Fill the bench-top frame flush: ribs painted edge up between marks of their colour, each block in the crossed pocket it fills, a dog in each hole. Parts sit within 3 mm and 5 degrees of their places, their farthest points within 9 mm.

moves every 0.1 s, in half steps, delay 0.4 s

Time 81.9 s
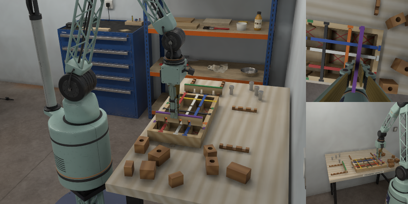C526 R518681596500600500466500406011e451502619

R499510498
R499510498
R500510500
R500512500
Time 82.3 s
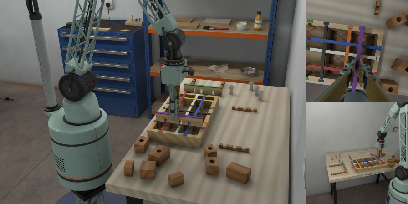C526 R518682596500600501466501406011e452502618

R500512500
R500512500
R500510500
R500510500
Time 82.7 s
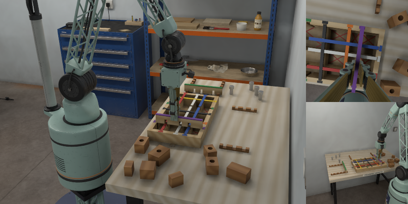C526 R518684596500600501466501406011e454503617

R500510500
R500512500
R500512500
R500512500
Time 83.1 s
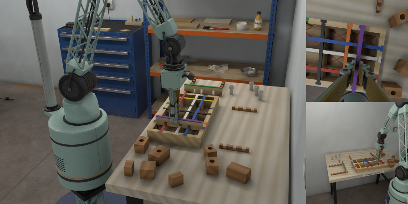C526 R517687596500600501466501406011e456503616

R500510500
R500510500
R500514500
R500516500
